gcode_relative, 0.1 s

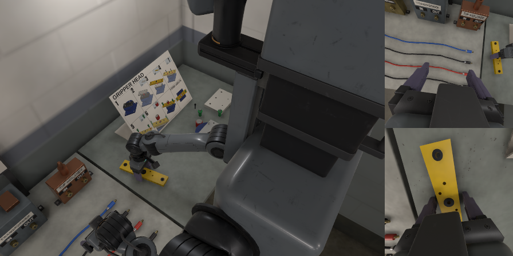R 556 -92 13, 0 0 -100, 20 -98 0, 66. L 399 237 255, 57 0 -82, 0 -100 0, 94. Base. Camera -24 343 1116, 38 -53 -76, -81 -58 0

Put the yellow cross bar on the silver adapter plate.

T1 G91 G1 X0.0 Y0.0 Z0.0 A0.0 B0.0 C0.0 S25.7
